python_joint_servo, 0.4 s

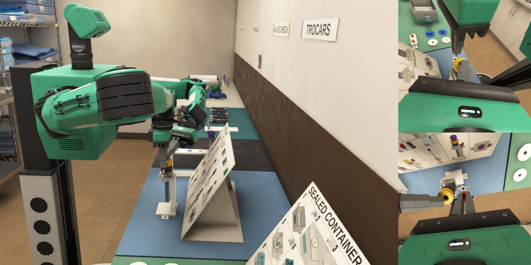R joints 115 47 -110 141 -80 77 -90, 356 -168 205, 0 0 -100, 0 -100 0, 7. L joints 84 28 -94 118 126 -38 126, 361 -106 210, -43 -76 -49, -87 50 -1, 0. Torso joints 680. Base. Camera 487 -1124 623, -2 95 -31, 100 3 2
right.servo_j([2.010, 0.817, -1.912, 2.461, -1.396, 1.336, -1.571])
right.gripper.move(0.007)
left.servo_j([1.462, 0.491, -1.646, 2.056, 2.204, -0.660, 2.202])
left.gripper.move(0.000)
torso.move(0.680)
base.move(0.000, 0.000, 0.000)

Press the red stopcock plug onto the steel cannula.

right.servo_j([2.006, 0.814, -1.913, 2.454, -1.398, 1.335, -1.574])
right.gripper.move(0.000)
left.servo_j([1.461, 0.486, -1.659, 2.050, 2.194, -0.662, 2.204])
torso.move(0.679)
